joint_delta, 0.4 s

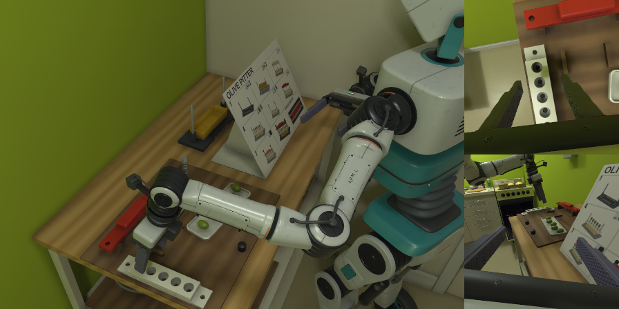R joints 6 1 -29 122 74 -79 143, 275 145 156, -17 97 -16, 97 13 -21, 128. L joints 117 123 -96 82 -104 88 -14, 177 761 88, 24 14 -96, 49 -87 -1, 70. Torso joints 377. Base. Camera -406 949 885, 63 -44 -64, -56 -83 2

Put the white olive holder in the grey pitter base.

L500505494490498488502500 B500500500
